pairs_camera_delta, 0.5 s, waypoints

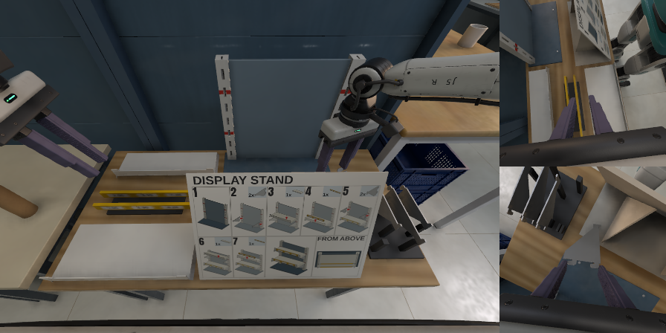R 238 4 572, 3 67 74, -94 27 -21, 69. L -318 -5 405, 34 59 73, 1 78 -63, 28. Base. Head 0 51. Camera 592, 0 -63 -78

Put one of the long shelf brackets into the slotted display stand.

R: position x=+0 y=-45 z=-49 rotation rx=+2.8 ry=-0.9 rz=+0.8 grip=-3 | L: position x=+0 y=+0 z=+0 rotation rx=+0.1 ry=-0.1 rz=-0.1 | base forward=+0 left=+0 turn_left=+0.0 | head pan=-0.1 tilt=-0.1
